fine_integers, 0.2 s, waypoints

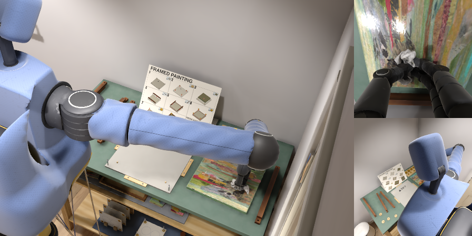R 555 -713 41, 0 -1 -100, 100 -4 0, 0, tips 0 -10 177, 15 3 178, -15 4 178. Base. Camera -647 -852 1571, 66 27 -70, 42 -91 5
55524,-71333,4104,22625,21753,-94,0,0,-996,17684,1517,337,17773,-1517,425,17842,0,0,0

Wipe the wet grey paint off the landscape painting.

47493,-70625,4104,22555,21886,-85,0,0,1081,16656,1517,-1213,17015,-1517,-1240,17047,-23,-15,-3
